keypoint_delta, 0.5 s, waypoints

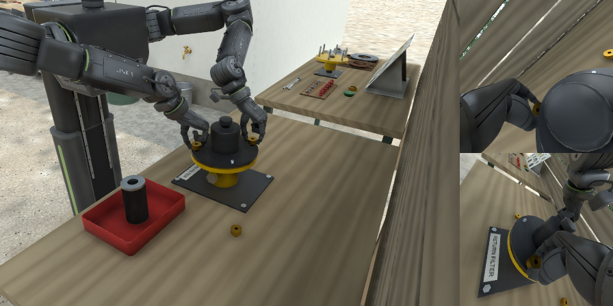R -78 437 773, -2 100 0, 93 2 37, 10, tips 11 25 103, 13 59 105, 5 37 58, -8 33 52, -17 33 47. L 82 437 814, 0 100 0, -89 0 46, 11, tips 14 -23 105, 13 -57 105, 5 -36 59, -8 -33 53, -17 -33 48. Base. Camera 572, 2 51 86, 100 -4 0

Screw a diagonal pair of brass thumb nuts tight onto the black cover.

R498499499518501525494500478t502512496i502482495m500500496r500500497l500501497 L499500500527500506475500495t499485495i502514496m500500496r500500496l500500498 B500500500
